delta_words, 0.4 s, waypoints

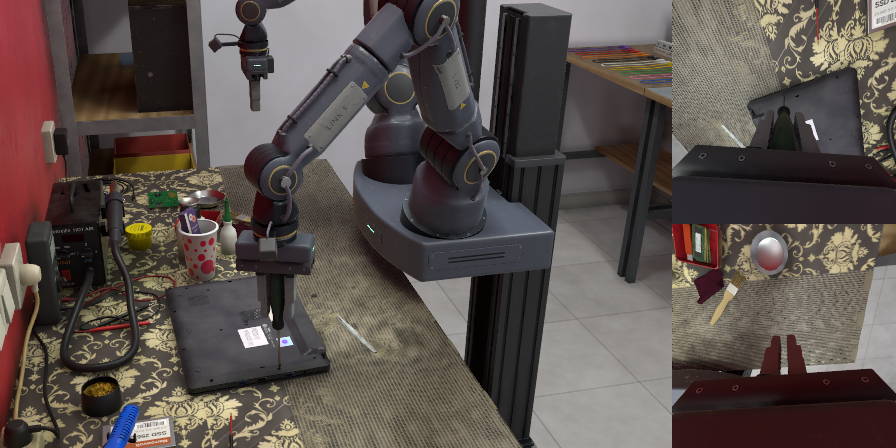R -186 514 1836, 0 100 0, -24 0 97, 8. L -84 618 1064, 1 100 0, -99 1 13, 26. Base. Camera 747, 0 41 91, 100 -1 0

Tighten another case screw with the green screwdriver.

R right 0 tipaway 0 open 1 L right 1 up 1 near 1 ccw 52 close 26 B500500500
